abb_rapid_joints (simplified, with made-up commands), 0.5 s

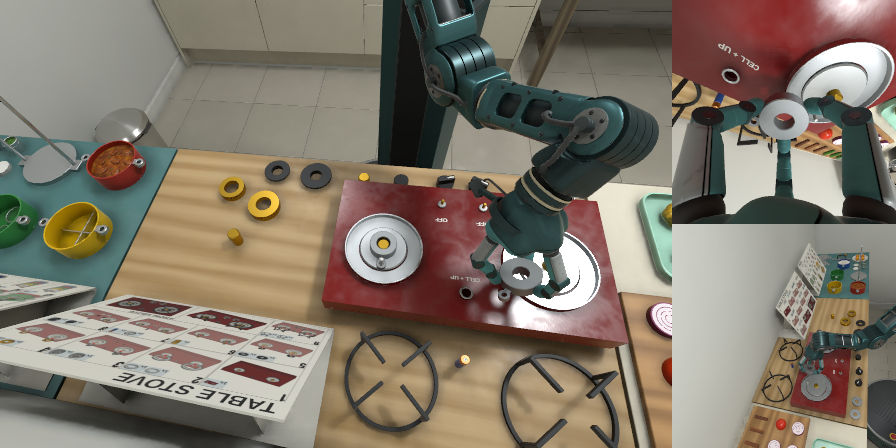R joints -64 44 74 -34 -112 -76, 368 483 122, 7 33 -94, -66 72 21, 53, tips 0 -35 152, 30 17 152, -30 17 152. Torso joints 709. Base. Camera 680 435 654, -33 -38 -87, -65 75 -8
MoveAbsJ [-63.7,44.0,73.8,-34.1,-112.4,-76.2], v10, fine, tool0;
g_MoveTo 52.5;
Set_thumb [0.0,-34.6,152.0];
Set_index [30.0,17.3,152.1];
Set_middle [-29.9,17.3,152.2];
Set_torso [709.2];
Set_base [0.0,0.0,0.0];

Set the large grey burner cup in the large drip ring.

MoveAbsJ [-73.7,50.9,59.1,-40.3,-102.8,-103.4], v200, fine, tool0;
g_MoveTo 37.6;
Set_thumb [0.0,-21.7,147.9];
Set_index [13.2,8.0,145.8];
Set_middle [-13.1,7.0,145.9];
